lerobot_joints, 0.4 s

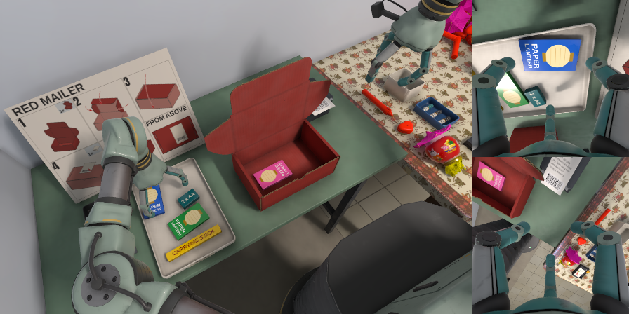R joints 126 46 -101 101 -99 106 -71, 487 -214 252, 15 15 -98, 5 -99 -15, 74, tips 0 -45 146, 39 23 146, -39 23 146. L joints 91 48 -88 71 -128 113 8, 579 384 48, 0 0 -100, 93 37 0, 122, tips 0 69 147, 59 -35 147, -59 -35 147. Torso joints 243. Base. Camera 163 302 707, 52 -19 -83, -45 -89 -8
{"right_j1.pos": 125.8, "right_j2.pos": 45.5, "right_j3.pos": -101.4, "right_j4.pos": 100.5, "right_j5.pos": -98.6, "right_j6.pos": 105.9, "right_j7.pos": -71.1, "right_grip.pos": 52, "right_thumb_x.pos": 0.0, "right_thumb_y.pos": -44.8, "right_thumb_z.pos": 146.3, "right_index_x.pos": 38.7, "right_index_y.pos": 22.6, "right_index_z.pos": 146.5, "right_middle_x.pos": -38.7, "right_middle_y.pos": 22.6, "right_middle_z.pos": 146.5, "left_j1.pos": 91.0, "left_j2.pos": 47.5, "left_j3.pos": -88.1, "left_j4.pos": 71.0, "left_j5.pos": -127.8, "left_j6.pos": 113.3, "left_j7.pos": 8.2, "left_grip.pos": 86, "left_thumb_x.pos": 0.0, "left_thumb_y.pos": 69.3, "left_thumb_z.pos": 146.8, "left_index_x.pos": 59.0, "left_index_y.pos": -34.7, "left_index_z.pos": 147.0, "left_middle_x.pos": -59.5, "left_middle_y.pos": -34.7, "left_middle_z.pos": 146.9, "t1.pos": 242.6, "forward.pos": 0.0, "left.pos": 0.0, "turn_left.pos": 0.0}

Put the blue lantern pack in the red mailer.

{"right_j1.pos": 125.7, "right_j2.pos": 45.5, "right_j3.pos": -101.4, "right_j4.pos": 100.5, "right_j5.pos": -98.6, "right_j6.pos": 105.9, "right_j7.pos": -71.1, "right_grip.pos": 52, "right_thumb_x.pos": 0.0, "right_thumb_y.pos": -44.5, "right_thumb_z.pos": 146.4, "right_index_x.pos": 38.8, "right_index_y.pos": 23.0, "right_index_z.pos": 146.6, "right_middle_x.pos": -38.8, "right_middle_y.pos": 23.0, "right_middle_z.pos": 146.6, "left_j1.pos": 87.4, "left_j2.pos": 47.3, "left_j3.pos": -87.3, "left_j4.pos": 70.9, "left_j5.pos": -127.6, "left_j6.pos": 110.0, "left_j7.pos": 10.0, "left_grip.pos": 71, "left_thumb_x.pos": 0.0, "left_thumb_y.pos": 60.2, "left_thumb_z.pos": 146.8, "left_index_x.pos": 52.1, "left_index_y.pos": -30.1, "left_index_z.pos": 147.0, "left_middle_x.pos": -51.8, "left_middle_y.pos": -30.2, "left_middle_z.pos": 146.9, "t1.pos": 242.6, "forward.pos": -0.1, "left.pos": 0.1, "turn_left.pos": 0.0}
